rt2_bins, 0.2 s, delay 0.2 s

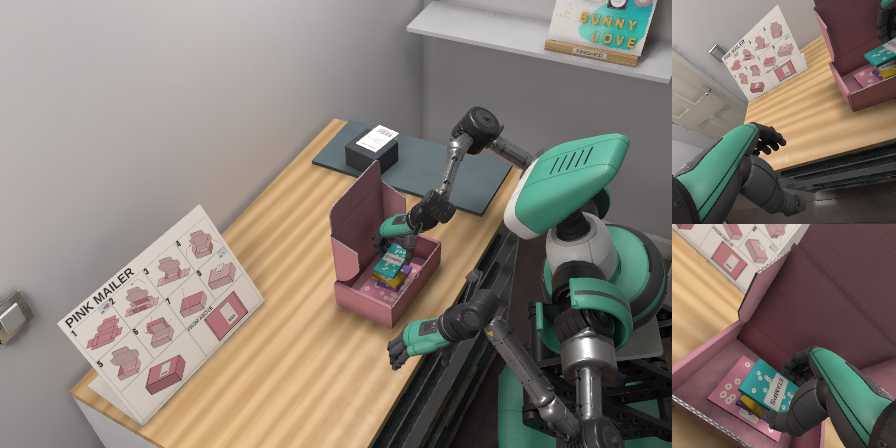R 538 35 958, 1 -1 -100, 94 -35 1, 51, tips 15 13 124, 21 78 125, 4 78 125, -13 77 122, -28 74 109. L 442 367 1017, 0 0 -100, -100 8 0, 77, tips 15 -1 125, 21 -93 126, 4 -93 125, -12 -93 121, -28 -95 107. Base. Camera 379 1180 2173, 18 -70 -69, -98 -17 -8

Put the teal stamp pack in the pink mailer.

0 129 127 115 128 128 128 159 128 128 128 128 128 128 128 128 128 128 128 128 128 128 128 128 128 128 128 128 128 50 128 128 128 128 128 128 128 128 128 128 128 128 128 128 128 128 128 128
